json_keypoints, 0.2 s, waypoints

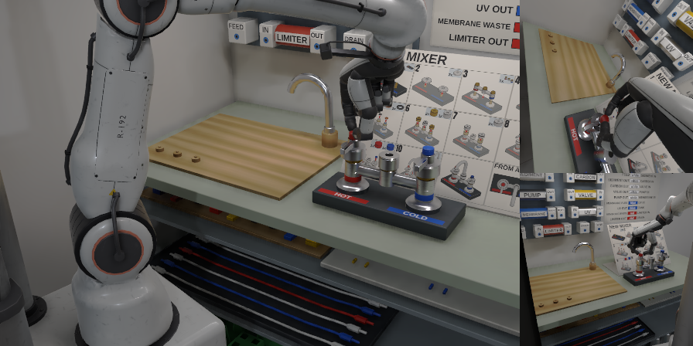R 573 -53 144, -1 0 -100, 58 82 0, 6, tips 24 46 154, 26 85 156, 9 62 92, -14 59 82, -30 58 75. Base. Camera -274 -738 587, 59 68 -43, 74 -67 -4
{"arm": {"points": [574.0, -53.0, 263.5, 565.5, -63.6, 143.5, 580.8, -42.0, 143.5], "thumb": [24.1, 45.7, 154.3], "index": [25.7, 84.6, 156.3], "middle": [9.2, 62.3, 91.8], "ring": [-13.7, 58.7, 82.1], "little": [-30.5, 58.4, 74.6]}, "base": [0.0, 0.0, 0.000]}

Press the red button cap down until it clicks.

{"arm": {"points": [573.9, -53.4, 269.7, 564.1, -66.0, 149.7, 582.4, -40.1, 149.7], "thumb": [24.1, 41.7, 154.3], "index": [24.7, 91.6, 156.3], "middle": [9.2, 61.3, 96.8], "ring": [-13.7, 57.7, 85.1], "little": [-30.5, 56.4, 77.7]}}
